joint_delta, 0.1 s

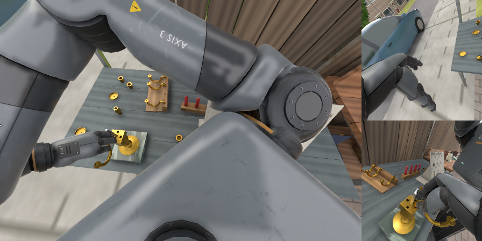R joints 117 2 -93 92 130 -110 -135, 348 78 197, 21 -29 -93, -45 -88 17, 2, tips 17 37 123, 24 56 125, 6 55 124, -14 43 56. L joints -32 72 75 125 95 -97 13, 346 498 409, 0 0 -100, -100 0 0, 96, tips 17 13 122, 29 -106 123, 6 -107 125, -18 -107 121. Torso joints 598. Base. Head -39 64. Camera 98 -39 591, 34 -27 -90, -63 -78 0

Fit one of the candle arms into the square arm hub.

R490494496494496501496498t502518493i499489496m500492495r500500500 B500500500
